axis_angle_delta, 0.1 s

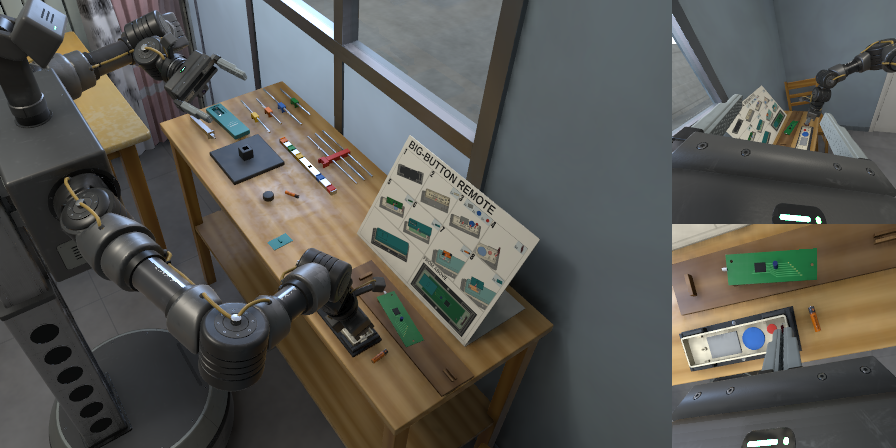R 466 -532 63, 39 -1 -92, -1 -100 0, 3. L 403 -104 444, 33 -94 -7, -87 -28 -40, 110. Base. Camera 10 -1120 1133, 39 59 -71, 83 -56 0

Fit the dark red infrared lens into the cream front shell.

right position: 0.0 0.0 -0.3; rotation: 0.03 0.02 1.00 0.2; gripper: 0.0
left position: 0.0 0.0 0.0
base: 0.0 0.0 0.0
